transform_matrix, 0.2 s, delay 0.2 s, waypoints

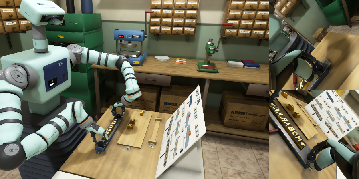R 371 -136 36, -1 -1 -100, 99 13 -1, 25, tips 14 23 104, 20 61 106, 6 60 106. L 381 124 37, 1 1 -100, 99 -10 1, 26, tips 12 -23 104, 20 -62 106, 5 -61 105. Base. Camera 705 -784 631, -23 89 -40, 97 25 1
right matrix: -0.132 0.991 -0.008 0.371 0.991 0.132 -0.007 -0.136 -0.006 -0.008 -1.000 0.036; gripper: 0.025; thumb: 0.014 0.023 0.104; index: 0.020 0.061 0.106; middle: 0.006 0.060 0.106
left matrix: 0.104 0.995 0.007 0.381 0.995 -0.104 0.012 0.124 0.012 0.006 -1.000 0.037; gripper: 0.026; thumb: 0.012 -0.023 0.104; index: 0.020 -0.062 0.106; middle: 0.005 -0.061 0.105
base: 0.000 0.000 0.000

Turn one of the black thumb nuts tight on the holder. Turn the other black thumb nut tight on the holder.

right matrix: -0.873 0.488 -0.002 0.371 0.488 0.873 -0.008 -0.138 -0.002 -0.008 -1.000 0.036; gripper: 0.039; thumb: 0.013 0.015 0.104; index: 0.020 0.067 0.106; middle: 0.006 0.067 0.106
left matrix: -0.724 0.690 0.002 0.380 0.690 0.724 0.009 0.128 0.005 0.008 -1.000 0.037; gripper: 0.037; thumb: 0.012 -0.016 0.104; index: 0.020 -0.064 0.106; middle: 0.006 -0.065 0.105
base: 0.001 0.000 0.001
